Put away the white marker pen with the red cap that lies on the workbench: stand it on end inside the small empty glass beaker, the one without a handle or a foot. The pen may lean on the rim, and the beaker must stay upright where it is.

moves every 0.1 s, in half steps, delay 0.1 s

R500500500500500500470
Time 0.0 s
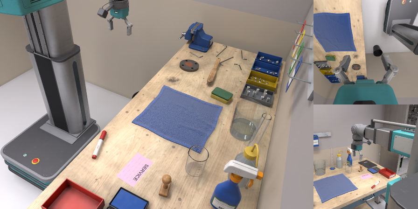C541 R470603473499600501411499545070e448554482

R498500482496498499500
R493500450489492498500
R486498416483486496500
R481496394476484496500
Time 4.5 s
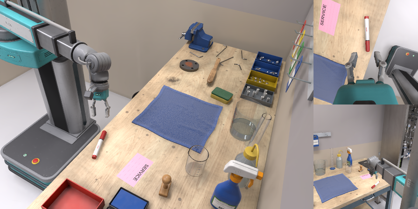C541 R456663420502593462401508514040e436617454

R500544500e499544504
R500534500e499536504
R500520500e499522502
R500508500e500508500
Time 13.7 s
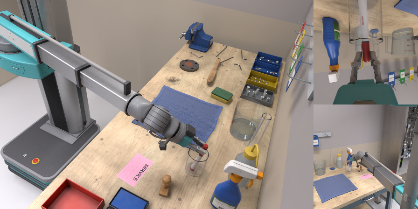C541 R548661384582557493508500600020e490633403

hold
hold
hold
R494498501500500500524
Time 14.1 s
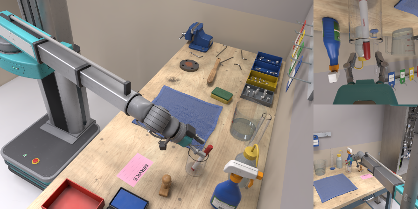C541 R548661384582557493508500600046e490633403

R477500502
R455500504
R435498505
R423498507
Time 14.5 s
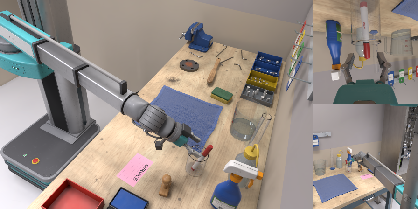C541 R543661384582557493508500600057e485633403

R419500507
R422500506
R440500504
R460500502
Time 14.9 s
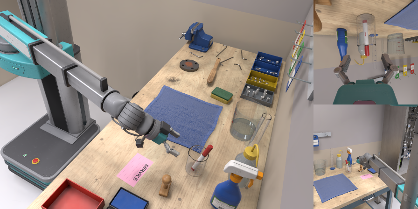C541 R526661386582557493508500600070e468633406

R483500501
hold
R500500500
hold
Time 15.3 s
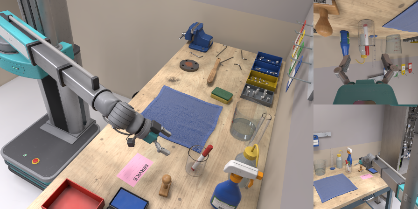C541 R521661386582557493508500600070e463633406

hold
hold
hold
hold
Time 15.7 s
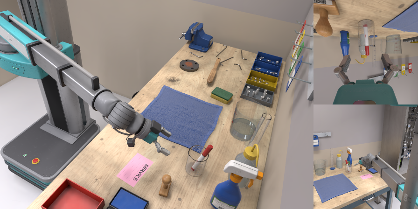C541 R521661386582557494508500600070e463633406

hold
hold
hold
hold
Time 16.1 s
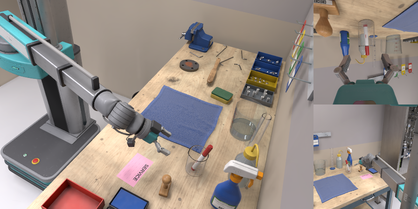C541 R521661386582557494508500600070e463633406

done
